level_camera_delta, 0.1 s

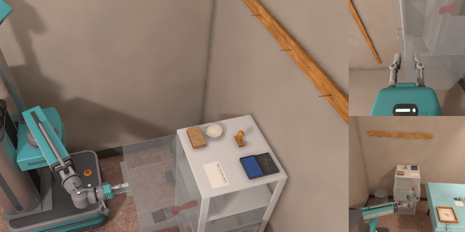R -193 1271 781, 96 -1 27, 1 100 0, 23. Camera 1455, 1 73 69, 100 -1 0

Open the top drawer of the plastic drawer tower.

R478501493500501501477
